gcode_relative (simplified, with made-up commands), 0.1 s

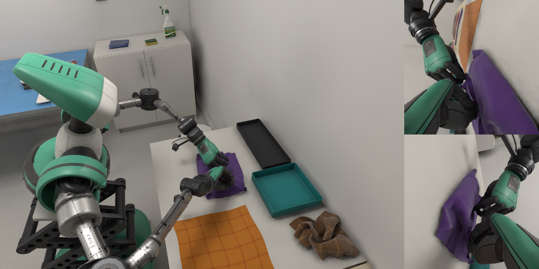R 594 -184 30, 67 -9 -74, 19 98 5, 0, tips 13 48 121, 19 56 126, 3 53 124, -12 49 122, -28 50 109. L 606 -75 25, 64 -9 -77, 6 100 -7, 0, tips 14 -44 123, 21 -48 125, 6 -49 126, -12 -47 122, -27 -49 109. Base. Camera 391 -791 802, 15 77 -63, 97 -24 -5

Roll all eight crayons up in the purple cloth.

T1 G91 G1 X-0.4 Y-0.4 Z-1.3 A0.1 B0.9 C-0.1 S0.0
T2 G91 G1 X1.1 Y-1.0 Z-1.5
